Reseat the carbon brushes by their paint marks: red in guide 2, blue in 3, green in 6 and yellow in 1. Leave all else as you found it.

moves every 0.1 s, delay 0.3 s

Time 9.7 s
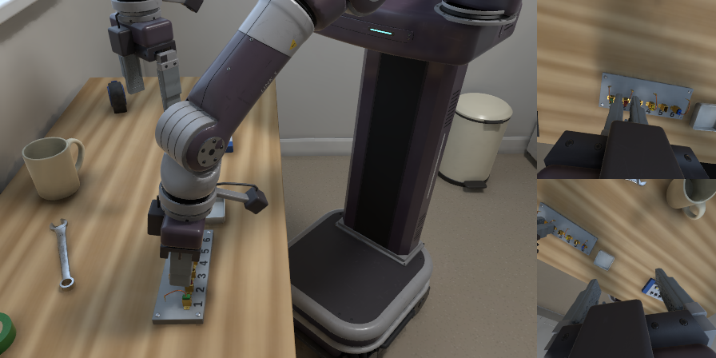C536 R452583415500600501428500569094e482479457 L467622357483598499498500600015e524528394

L500498541
L500499544
L500501538
L501505528
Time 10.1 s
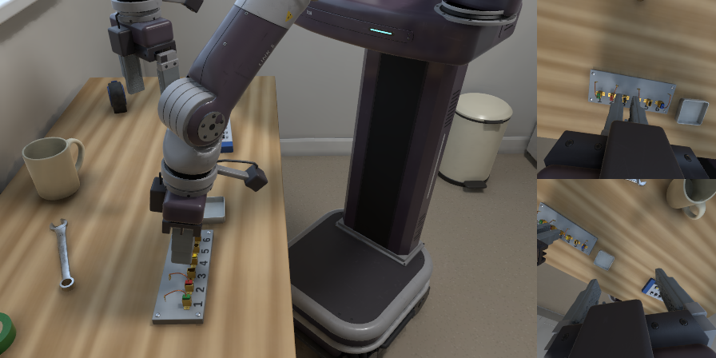C536 R452583415500600501428499569094e482479457 L467619365483598499498500600015e522519398

L501509516
L501513507
L501513502
L500509500
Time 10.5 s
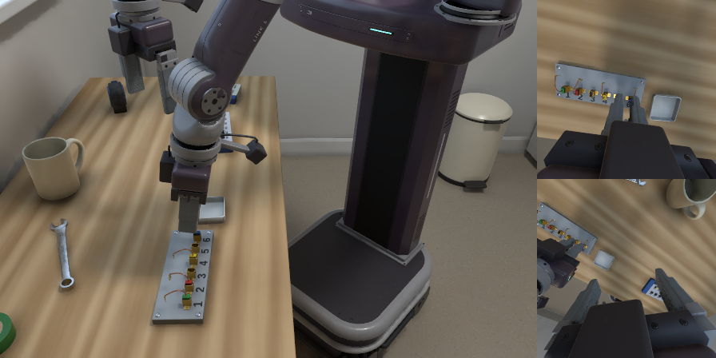C536 R452583415500600501428500569094e482479457 L467620381483598499498501600015e519514406

L501505500
hold
hold
hold
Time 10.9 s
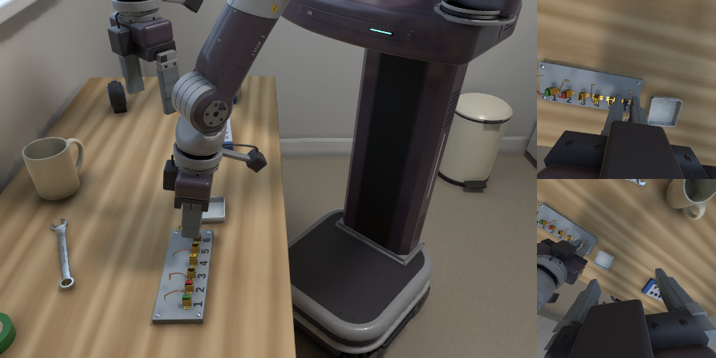C536 R452583415500600501428500569094e482479457 L467625383483599500498500600015e518518406

L501499500500500500495
hold
L500499501500500500497
hold
